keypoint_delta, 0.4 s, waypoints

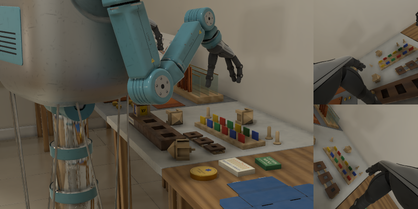R 193 312 1585, 0 100 0, 79 0 61, 96, tips 15 -12 123, 21 106 124, 4 106 125. L -40 236 1825, 0 100 0, -79 0 -61, 96, tips 15 12 123, 21 -106 124, 4 -106 125. Base. Camera 553, -1 23 97, 100 3 0

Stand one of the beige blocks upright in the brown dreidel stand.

R500500500 L499500500 B496522441
